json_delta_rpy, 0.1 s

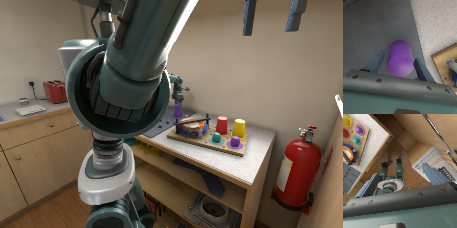R 360 -209 1374, 0 0 -100, 0 -100 0, 110. L 425 594 911, 1 -1 -100, 0 -100 1, 77. Base. Camera 53 -538 1341, 25 89 -37, 96 -28 -2

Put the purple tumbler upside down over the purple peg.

{"left": {"position": {"x": 0.0, "y": 0.0, "z": 0.3}, "grip": 0.66}}
